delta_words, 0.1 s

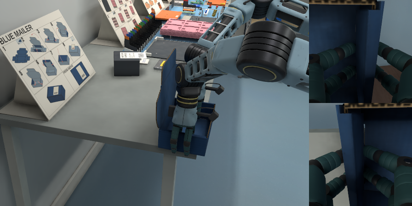R 158 576 1017, 3 99 13, -27 14 -95, 6, tips 19 -12 128, 19 10 128, -19 11 128, -19 -11 128. L 104 577 815, -4 99 -13, -25 -13 -96, 20, tips 19 23 130, 19 -14 127, -19 -14 127, -19 21 130. Base. Camera 592, 2 47 88, 100 -4 0

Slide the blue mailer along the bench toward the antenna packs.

R down 4 tipaway 0 close 5t500504498i500500501m500500501r500508496 L up 2 away 1 tipaway 1 open 23t500502501i500478505m500477505r500504501 B500500500
